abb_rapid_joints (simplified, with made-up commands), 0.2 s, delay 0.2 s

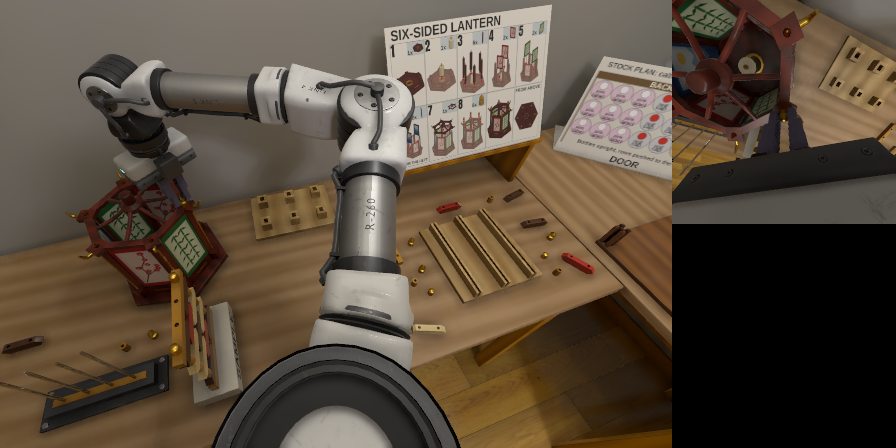R joints 13 101 -88 97 -79 90 32, 663 306 232, 0 0 -100, 79 -62 0, 12. Torso joints 676. Base. Head 0 52. Camera 244 -1 681, 62 0 -79, 0 -100 0
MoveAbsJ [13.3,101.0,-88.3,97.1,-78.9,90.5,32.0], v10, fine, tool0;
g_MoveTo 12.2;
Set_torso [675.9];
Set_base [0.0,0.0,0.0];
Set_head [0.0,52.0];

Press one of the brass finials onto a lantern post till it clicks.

MoveAbsJ [13.3,100.2,-89.3,97.2,-79.5,89.8,32.0], v30, fine, tool0;
g_MoveTo 0.0;
Set_torso [675.1];
Set_base [-0.2,-0.2,0.0];
Set_head [0.0,51.9];
